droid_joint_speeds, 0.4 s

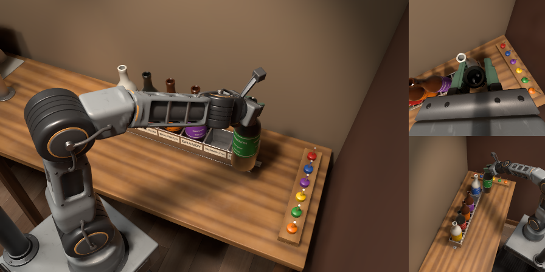R joints 21 0 118 -114 -17 -76, 547 -130 1158, 83 -3 -55, -3 -100 0, 29. Torso joints 510. Camera -84 -461 1844, 52 40 -76, 62 -78 1

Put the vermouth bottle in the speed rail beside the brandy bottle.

[-0.33, -0.06, 0.08, 0.18, -0.22, -0.32, 0.81, 0.000]
